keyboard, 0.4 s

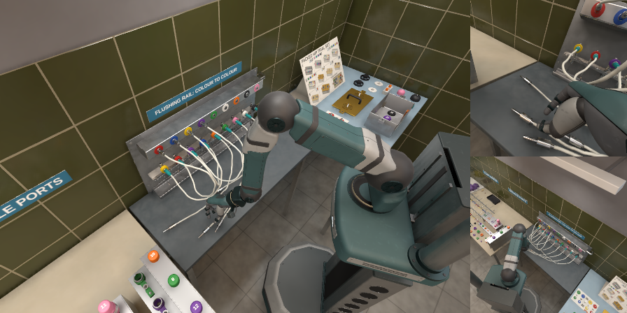R -84 929 486, -22 93 -30, -79 1 61, 7, tips 15 31 124, 15 63 126, 6 43 75. Base. Camera 983, 1 75 66, 100 -1 0

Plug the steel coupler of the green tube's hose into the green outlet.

> a7 f20 s10 q1 x1
